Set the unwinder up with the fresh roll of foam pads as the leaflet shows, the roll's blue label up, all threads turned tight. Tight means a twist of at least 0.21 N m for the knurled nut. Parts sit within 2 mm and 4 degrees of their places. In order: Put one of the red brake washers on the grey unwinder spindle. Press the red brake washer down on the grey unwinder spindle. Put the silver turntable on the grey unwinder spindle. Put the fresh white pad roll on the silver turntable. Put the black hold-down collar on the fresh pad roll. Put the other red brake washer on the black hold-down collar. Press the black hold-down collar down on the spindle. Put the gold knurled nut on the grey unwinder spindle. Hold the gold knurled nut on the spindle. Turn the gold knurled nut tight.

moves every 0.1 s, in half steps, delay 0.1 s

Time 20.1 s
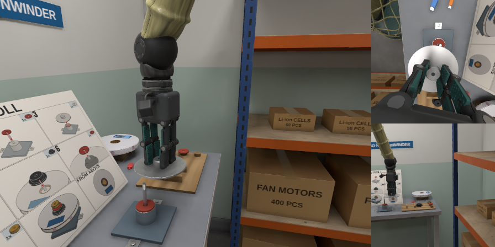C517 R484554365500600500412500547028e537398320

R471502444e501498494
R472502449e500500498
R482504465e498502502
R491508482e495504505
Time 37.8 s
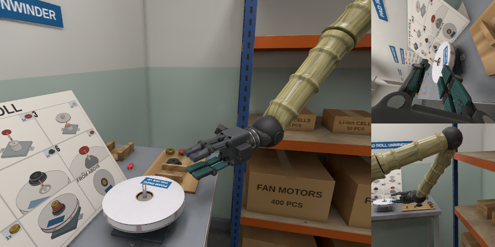C517 R505558367415519452516598512035e630456413

R490488521526472500500
R492490521526472502500
R490494523524470500500
R488496526526470500500
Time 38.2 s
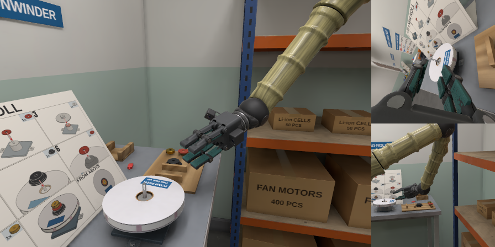C517 R503555373427532440511593535035e615438407

R486496524526472500500
R488494522526472500500
R490494525526472500500
R488496526526472502500
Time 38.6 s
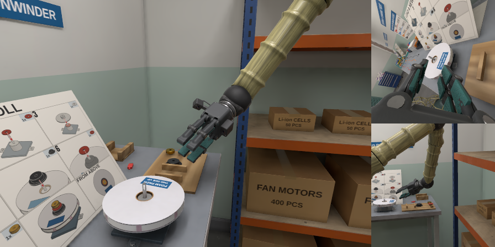C517 R501554378439542433503585552035e605432403

R488496524524472502500
R490496527526472500500
R490498527526472500500
R490500525526472500500
